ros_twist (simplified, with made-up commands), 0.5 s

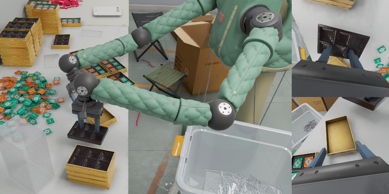R 908 264 34, -34 66 -67, 89 45 0, 93. L 926 457 76, 0 0 -100, 87 -48 0, 54. Camera 971 1362 924, -23 -76 -61, -97 25 5

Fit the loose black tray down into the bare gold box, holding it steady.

right_twist: {linear: {x: 0.000, y: 0.001, z: 0.000}, angular: {x: 0.00, y: 0.00, z: 0.00}}
right_gripper: {position: 0.092}
left_twist: {linear: {x: -0.074, y: -0.089, z: 0.010}, angular: {x: 0.00, y: -0.01, z: -0.67}}
left_gripper: {position: 0.052}
